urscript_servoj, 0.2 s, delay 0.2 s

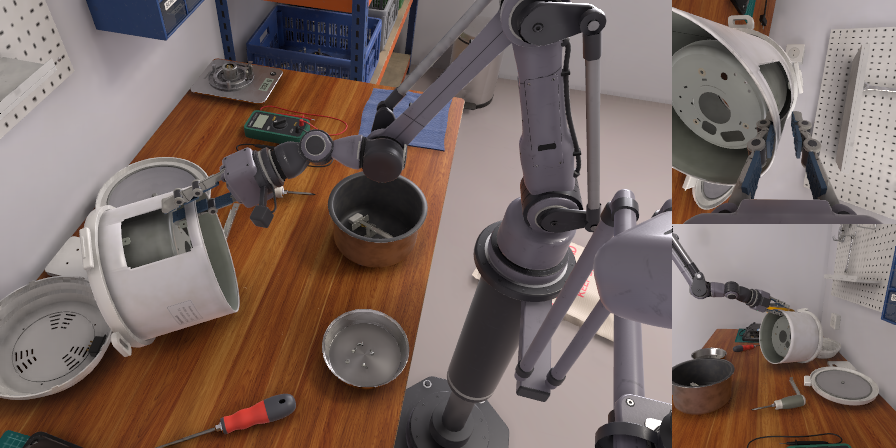R joints -7 20 148 48 30 38, 550 152 260, 82 47 -33, 29 17 94, 20. Camera 162 634 868, 18 -64 -75, -96 -27 0
servoj([-0.1162, 0.3448, 2.5829, 0.8353, 0.5201, 0.6632])
rq_move(207)

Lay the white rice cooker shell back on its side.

servoj([-0.0818, 0.3501, 2.6870, 0.8668, 0.5513, 0.6278])
rq_move(206)
